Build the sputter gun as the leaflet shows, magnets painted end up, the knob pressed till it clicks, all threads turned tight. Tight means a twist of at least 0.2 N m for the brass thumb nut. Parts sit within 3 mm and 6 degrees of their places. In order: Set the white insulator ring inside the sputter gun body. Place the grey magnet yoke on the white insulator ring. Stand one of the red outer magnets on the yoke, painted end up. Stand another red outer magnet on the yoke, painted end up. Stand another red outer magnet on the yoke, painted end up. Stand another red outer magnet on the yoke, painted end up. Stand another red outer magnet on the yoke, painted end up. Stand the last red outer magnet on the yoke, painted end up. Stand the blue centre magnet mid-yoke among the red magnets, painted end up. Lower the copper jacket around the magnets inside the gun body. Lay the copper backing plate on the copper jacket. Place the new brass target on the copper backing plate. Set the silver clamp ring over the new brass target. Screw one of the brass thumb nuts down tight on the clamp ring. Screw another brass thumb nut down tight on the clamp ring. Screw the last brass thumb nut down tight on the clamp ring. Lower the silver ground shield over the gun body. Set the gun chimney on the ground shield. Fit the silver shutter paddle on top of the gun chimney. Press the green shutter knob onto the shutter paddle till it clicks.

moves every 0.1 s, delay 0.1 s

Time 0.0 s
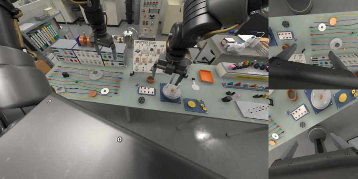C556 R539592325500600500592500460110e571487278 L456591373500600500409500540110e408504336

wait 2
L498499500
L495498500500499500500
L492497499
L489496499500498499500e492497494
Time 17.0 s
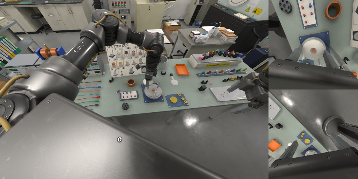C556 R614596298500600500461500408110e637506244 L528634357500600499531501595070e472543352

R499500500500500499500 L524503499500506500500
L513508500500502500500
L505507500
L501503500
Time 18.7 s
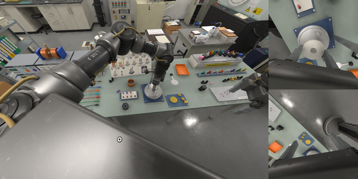C556 R615596298500600500460500408110e638506244 L540647356500600500540500592070e486550346

L500517500
L500513500
L500508500
hold
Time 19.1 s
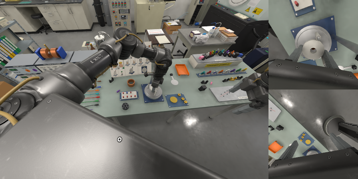C556 R615596298500600500460500408110e638506244 L540653356500600500540500592070e487555346

hold
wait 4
L499501500
L499503500
L499505500
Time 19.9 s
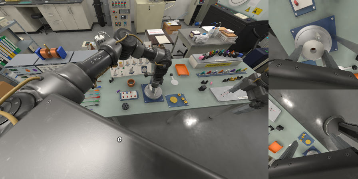C556 R615596298500600500460500408110e638506244 L540654356500600500540500592070e487556346

L500506500
L500506499
L500505499
L499505500
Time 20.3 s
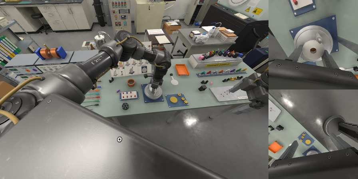C556 R615596298500600500460500408110e638506244 L540656356500600500540500592070e487558345

L499505500
L500505500
L500505500
L500505500
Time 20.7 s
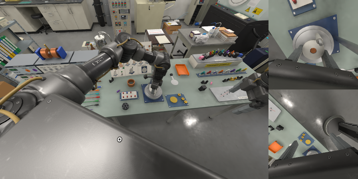C556 R615596298500600500460500408110e638506244 L540659356500600500540500592070e487560345

L500504500
L500502500
hold
hold
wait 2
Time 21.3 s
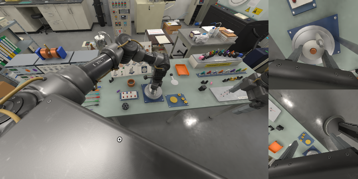C556 R615596298500600500460500408110e638506244 L540660356500600500540500592070e488561345

hold
L500501500500500500510
L500500500
hold
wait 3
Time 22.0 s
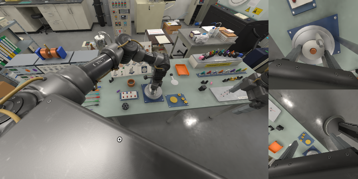C556 R615596298500600500460500408110e638506244 L540660356500600500540500592080e488561345

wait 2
L500491500
L500482500
L500473500
L499468499
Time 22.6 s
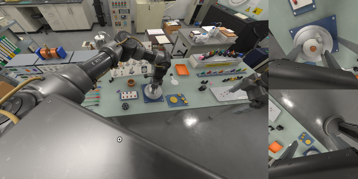C556 R615596298500600500460500408110e638506244 L540655356500600500540500592080e487558345

L499465499
L496466498500501500495e492473504
L486474493500506500500
L474483487500512500500
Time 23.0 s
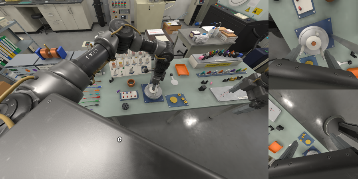C556 R615596298500600500460500408110e638506244 L540643356500600500540500592080e484549347

L462493481499516500500
L455499477499518500500
L453506475500519501500
L454511475500519501500
